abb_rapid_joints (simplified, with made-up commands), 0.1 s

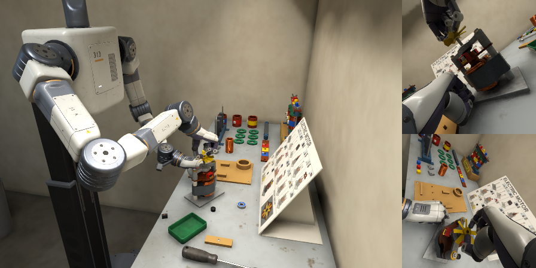R joints 51 28 -75 111 35 -66 32, 468 22 169, 4 -3 -100, 68 74 0, 7, tips 18 30 107, 18 61 108, 6 44 63, -10 42 57, -22 41 51. L joints -5 26 -48 96 -74 -37 99, 462 92 19, 62 -11 -78, -77 13 -63, 0, tips 21 -44 81, 19 -47 124, 6 -44 75, -10 -40 66, -22 -39 59. Torso joints 905. Base. Camera 668 -846 644, -22 89 -39, 97 24 -1
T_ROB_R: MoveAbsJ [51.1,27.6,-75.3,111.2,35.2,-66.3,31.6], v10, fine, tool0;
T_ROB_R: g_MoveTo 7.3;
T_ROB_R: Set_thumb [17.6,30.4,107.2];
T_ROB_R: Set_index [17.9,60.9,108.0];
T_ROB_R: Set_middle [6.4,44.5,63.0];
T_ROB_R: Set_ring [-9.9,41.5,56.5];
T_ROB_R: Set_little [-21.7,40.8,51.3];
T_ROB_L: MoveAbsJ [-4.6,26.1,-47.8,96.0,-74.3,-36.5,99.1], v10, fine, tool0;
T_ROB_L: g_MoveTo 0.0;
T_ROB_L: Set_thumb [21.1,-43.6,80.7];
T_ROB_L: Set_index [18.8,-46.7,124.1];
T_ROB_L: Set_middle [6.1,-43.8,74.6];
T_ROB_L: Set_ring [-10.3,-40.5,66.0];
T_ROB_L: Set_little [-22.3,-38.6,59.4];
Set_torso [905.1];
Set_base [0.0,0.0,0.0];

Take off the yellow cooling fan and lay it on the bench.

T_ROB_R: MoveAbsJ [51.5,27.4,-75.2,110.8,35.7,-66.3,31.5], v20, fine, tool0;
T_ROB_R: g_MoveTo 0.0;
T_ROB_R: Set_thumb [17.2,35.3,104.1];
T_ROB_R: Set_index [18.9,54.2,104.7];
T_ROB_R: Set_middle [6.4,44.4,63.1];
T_ROB_R: Set_ring [-10.8,43.6,55.4];
T_ROB_R: Set_little [-21.4,41.2,50.9];
T_ROB_L: MoveAbsJ [-4.3,25.7,-48.0,94.4,-74.2,-36.1,99.3], v80, fine, tool0;
T_ROB_L: Set_thumb [21.4,-44.1,80.7];
T_ROB_L: Set_index [19.3,-35.6,118.9];
T_ROB_L: Set_middle [6.0,-43.6,74.9];
T_ROB_L: Set_ring [-10.3,-40.5,65.9];
T_ROB_L: Set_little [-22.1,-38.9,59.5];
